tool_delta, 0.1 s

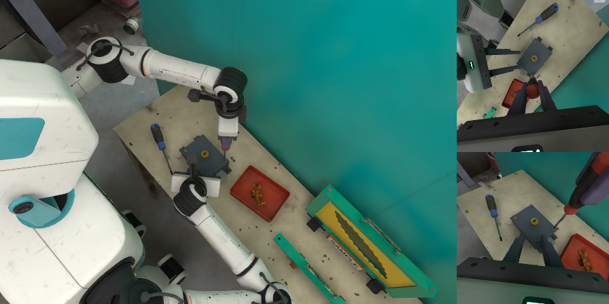R -43 968 382, 7 79 61, 99 0 -11, 42. L 30 847 431, 0 100 0, 3 0 100, 28. Base. Camera 1049, 4 91 42, 100 -4 0

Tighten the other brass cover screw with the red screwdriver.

R500500500500500500500 L500500501500500498473 B500500500
